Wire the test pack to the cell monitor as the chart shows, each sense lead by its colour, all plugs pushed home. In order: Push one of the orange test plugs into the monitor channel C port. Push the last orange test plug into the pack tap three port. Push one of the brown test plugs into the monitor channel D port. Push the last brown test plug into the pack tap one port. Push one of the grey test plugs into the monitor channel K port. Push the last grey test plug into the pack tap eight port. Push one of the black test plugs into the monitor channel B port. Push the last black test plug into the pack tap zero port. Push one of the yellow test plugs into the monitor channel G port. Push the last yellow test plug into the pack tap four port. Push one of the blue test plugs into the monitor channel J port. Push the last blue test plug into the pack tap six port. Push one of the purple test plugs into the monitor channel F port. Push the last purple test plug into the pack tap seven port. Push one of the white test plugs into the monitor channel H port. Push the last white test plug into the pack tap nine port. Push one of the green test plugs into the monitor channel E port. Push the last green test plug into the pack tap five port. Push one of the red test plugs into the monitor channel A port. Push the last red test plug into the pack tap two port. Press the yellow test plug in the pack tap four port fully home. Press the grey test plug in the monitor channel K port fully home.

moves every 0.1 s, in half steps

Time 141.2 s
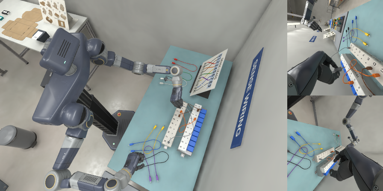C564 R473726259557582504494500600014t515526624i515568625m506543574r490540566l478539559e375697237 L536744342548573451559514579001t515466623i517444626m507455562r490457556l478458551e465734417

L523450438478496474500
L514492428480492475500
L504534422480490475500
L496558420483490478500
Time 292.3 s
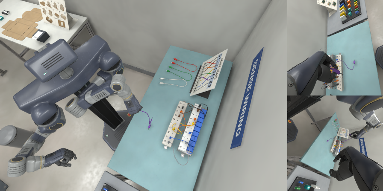C564 R378716258547582467558500581014t515526624i515568625m506543574r490540566l478539559e304728285 L467712330522593531479474594000t503462622i517445624m506455563r490457556l478459551e387688326

L544590499508518501500e516492487
Re499502497 L558580500499522497500i500515493e549504464
L569568500488524493500t514485495i496513494
L571558501479524489500
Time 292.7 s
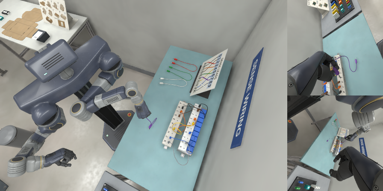C564 R378716258547582467558500581014t515526624i515568625m506543574r490540566l478539559e304728285 L480732329528592526496474596000t501454619i522448624m506455563r490457556l478459551e396687320

L565548505473522487500i498515493
L553536507476518486500
L528518505485510489500
Lt514491498i495510495
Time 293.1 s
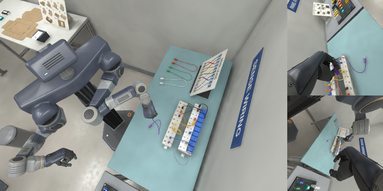C564 R379716258546582467558500581014t515526624i515568625m506543574r490540566l478539559e304728285 L489739329537592510506487599000t503453619i524449623m506455563r490457556l478459551e410690313

Lt513498501i494504498l500499500
L500498504t514499501i495504498
Lt515496501i498507498
L503500503t512491499
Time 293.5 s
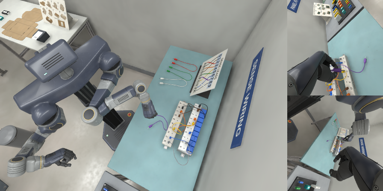C564 R378716258547582467558500581014t515526624i515568625m506543574r490540566l478539559e304728285 L489739329538592510505487599000t506462623i517443625m506455563r490457555l478458551e411690313

Lt508488497
Lt503487496
hold
hold
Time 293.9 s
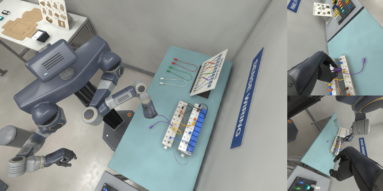C564 R378716258547582467558500581014t515526624i515568625m506543574r490540566l478539559e304728285 L489739329538592510505487599000t508463624i516441626m506455563r490457555l478458551e411690313

L520514504489508491500t503489497
L540530503479516483500i502513495
L549538507476520479500t503488496i502514495
L550538505475520477500t504488497i502512496
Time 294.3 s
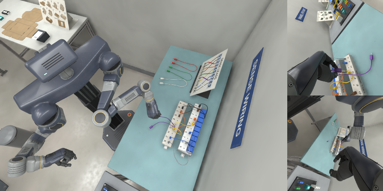C564 R378716258547582467558500581014t515526624i515568625m506543574r490540566l478539559e304728285 L498745328549587492516500599000t506462623i516444625m506455563r490457555l478458551e422695310

L552538506476518475500t504486496i502512496e579538498
L554542505478516474500t505489497i501508497e571558512
L563552504485516474500e552596530
L570562503489518474500t505489497i501509497e536620549
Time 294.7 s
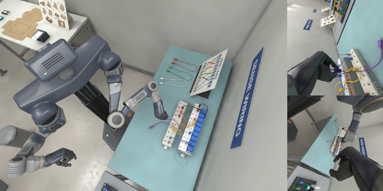C564 R378716258547582467558500581014t515526624i515568625m506543574r490540566l478539559e304728286 L511755327562574474530509595000t505461623i516444625m506455563r490457555l478458551e437709313

L574570500495518476500t504487496i502513495e523620561
L570576498501516481500t504484495i503515494e512612570
L554584496504514484500t504482493i503517492e495602576
L536590495503512486500t506481493i502518492e483586577
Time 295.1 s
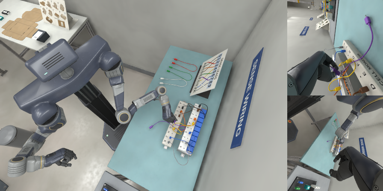C564 R379716258547582467558500581014t515526624i515568625m506543574r490540566l478539559e304728286 L524770326567567467541504591000t501459622i518447624m506455563r490457555l478458551e441734328

L519576495504506491500t516480493i502518491e480562565
L508552497502502496500e482540544
L501526498i503515493e490520524
Lt519485497i502512495
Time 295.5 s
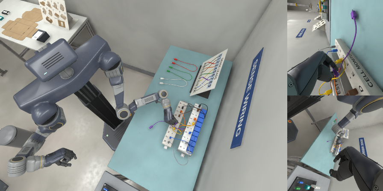C564 R378716258547582467558500581014t515526624i515568625m506543574r490540566l478539559e304728286 L527782325568564465544502590000t497457620i517450623m506455563r490457555l478458551e438743338

Lt518491500i501506498
Lt518493500i501505498
hold
hold
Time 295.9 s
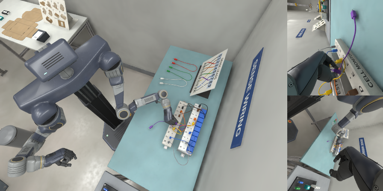C564 R378716258547582467558500581014t515526624i515568625m506543574r490540566l478539559e304728286 L527782325568564465544502590000t504463623i517445625m506455563r490457555l478458551e437743338

Lt511487498
hold
Lt506486496
hold
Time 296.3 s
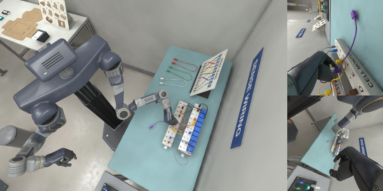C564 R378716258547582467558500581014t515526624i515568625m506543574r490540566l478539559e304728286 L527782325568564465544502590000t505463624i517444625m506455563r490457555l478458551e437743338

hold
hold
hold
hold
hold
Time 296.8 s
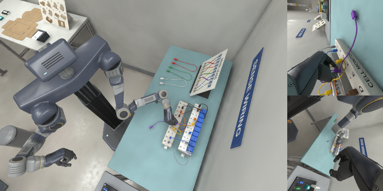C564 R378716258547582467558500581014t515526624i515568625m506543574r490540566l478539559e304728286 L527782325568564465544502590000t505463624i517444625m506455563r490457555l478458551e437743338

L504494506491500505500e510510513
L505488509483500510500e518516525
L504486512479500513500e521518528
L504486512479500515500e521516528
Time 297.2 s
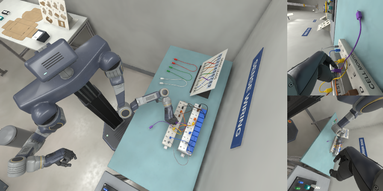C564 R378716258547582467558500581014t515526624i515568625m506543574r490540566l478539559e304728286 L528780326564565459544513589000t505463624i517444625m506455563r490457555l478458551e440746342

L504486510479500515500e520514525
L503488508480500511500e516512524
L497494501487500505500e504508512
L490500492495500502500
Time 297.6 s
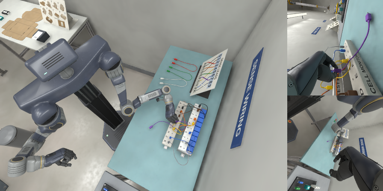C564 R378716258547582467558500581014t515526624i515568625m506543574r490540566l478539559e304728286 L528778327558565450542529586000t505463624i517444625m506455563r490457555l478458551e443749347

L491506490
L495510496
L498514499
L499514502
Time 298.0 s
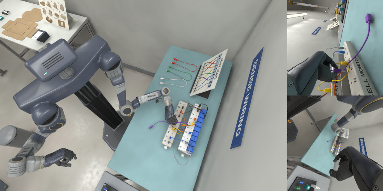C564 R378716258547582467558500581014t515526624i515568625m506543574r490540566l478539559e304728286 L527780325558564450542529586000t505463624i517444625m506455563r490457555l478458551e441749347

hold
hold
hold
L499498502492500494500
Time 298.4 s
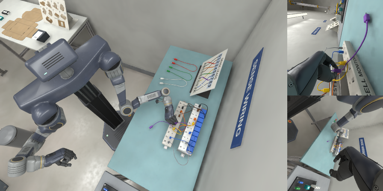C564 R378716258547582467558500581014t515526624i515568625m506543574r490540566l478539559e304728286 L527781325558564450542529586000t505463624i517444625m506455563r490457555l478458551e441749347

L499498502482500486500
L499498502477500482500e494508515
L502498501478500485500e491512522
L503500499487500490500
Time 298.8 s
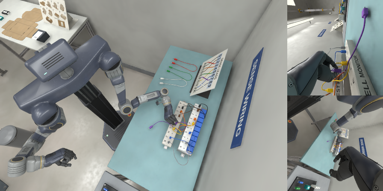C564 R378716258547582467558500581014t515526624i515568625m506543574r490540566l478539559e304728286 L527780325564550442545537581000t505463624i517444625m506455563r490457555l478458551e440751350

L503504499
L503510499
L501512503
L498508504
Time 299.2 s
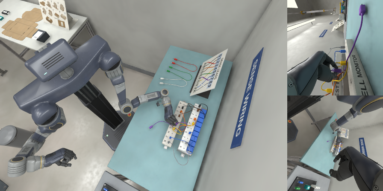C564 R378716258547582467558500581014t515526624i515568625m506543574r490540566l478539559e304728286 L527782324565548441546538581000t505463624i517444625m506455563r490457555l478458551e440751351

hold
hold
hold
L500504504498500499500
